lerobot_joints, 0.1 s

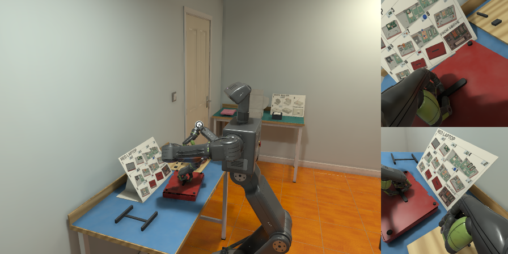R joints 22 29 10 101 -113 104 163, 438 -272 142, -23 29 -93, 79 61 -1, 0, tips 21 44 80, 17 47 124, 6 44 74, -10 40 66, -22 39 60. L joints 80 5 -117 111 36 -87 126, 382 -40 39, 3 -4 -100, -99 -10 -2, 2, tips 19 -36 106, 18 -61 107, 6 -45 62, -10 -43 56, -22 -42 51. Torso joints 451. Base. Camera -201 1395 877, 34 -90 -29, -94 -35 0
{"right_j1.pos": 22.1, "right_j2.pos": 28.6, "right_j3.pos": 10.2, "right_j4.pos": 100.8, "right_j5.pos": -112.7, "right_j6.pos": 104.2, "right_j7.pos": 163.4, "right_grip.pos": 0, "right_thumb_x.pos": 21.4, "right_thumb_y.pos": 44.3, "right_thumb_z.pos": 80.3, "right_index_x.pos": 17.3, "right_index_y.pos": 47.3, "right_index_z.pos": 124.4, "right_middle_x.pos": 5.8, "right_middle_y.pos": 43.9, "right_middle_z.pos": 74.1, "right_ring_x.pos": -10.0, "right_ring_y.pos": 40.3, "right_ring_z.pos": 65.9, "right_little_x.pos": -22.3, "right_little_y.pos": 38.9, "right_little_z.pos": 60.0, "left_j1.pos": 80.5, "left_j2.pos": 4.9, "left_j3.pos": -117.1, "left_j4.pos": 110.7, "left_j5.pos": 35.6, "left_j6.pos": -87.1, "left_j7.pos": 126.3, "left_grip.pos": 2, "left_thumb_x.pos": 18.6, "left_thumb_y.pos": -35.8, "left_thumb_z.pos": 106.1, "left_index_x.pos": 18.0, "left_index_y.pos": -60.7, "left_index_z.pos": 107.4, "left_middle_x.pos": 6.3, "left_middle_y.pos": -44.8, "left_middle_z.pos": 62.4, "left_ring_x.pos": -10.0, "left_ring_y.pos": -43.1, "left_ring_z.pos": 55.7, "left_little_x.pos": -22.1, "left_little_y.pos": -42.1, "left_little_z.pos": 50.7, "t1.pos": 451.1, "forward.pos": 0.0, "left.pos": 0.0, "turn_left.pos": 0.0}

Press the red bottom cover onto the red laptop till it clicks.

{"right_j1.pos": 22.1, "right_j2.pos": 28.6, "right_j3.pos": 10.2, "right_j4.pos": 100.8, "right_j5.pos": -112.7, "right_j6.pos": 104.2, "right_j7.pos": 163.4, "right_grip.pos": 0, "right_thumb_x.pos": 21.3, "right_thumb_y.pos": 44.4, "right_thumb_z.pos": 80.4, "right_index_x.pos": 16.6, "right_index_y.pos": 48.5, "right_index_z.pos": 125.0, "right_middle_x.pos": 5.8, "right_middle_y.pos": 43.9, "right_middle_z.pos": 74.0, "right_ring_x.pos": -10.0, "right_ring_y.pos": 40.4, "right_ring_z.pos": 65.9, "right_little_x.pos": -22.2, "right_little_y.pos": 39.0, "right_little_z.pos": 60.0, "left_j1.pos": 80.8, "left_j2.pos": 5.5, "left_j3.pos": -117.2, "left_j4.pos": 110.8, "left_j5.pos": 35.6, "left_j6.pos": -85.6, "left_j7.pos": 124.9, "left_grip.pos": 0, "left_thumb_x.pos": 18.8, "left_thumb_y.pos": -44.2, "left_thumb_z.pos": 101.4, "left_index_x.pos": 19.7, "left_index_y.pos": -51.9, "left_index_z.pos": 101.9, "left_middle_x.pos": 6.3, "left_middle_y.pos": -44.8, "left_middle_z.pos": 62.3, "left_ring_x.pos": -10.2, "left_ring_y.pos": -43.3, "left_ring_z.pos": 55.6, "left_little_x.pos": -21.5, "left_little_y.pos": -41.7, "left_little_z.pos": 51.1, "t1.pos": 451.1, "forward.pos": 0.0, "left.pos": -0.1, "turn_left.pos": 0.0}
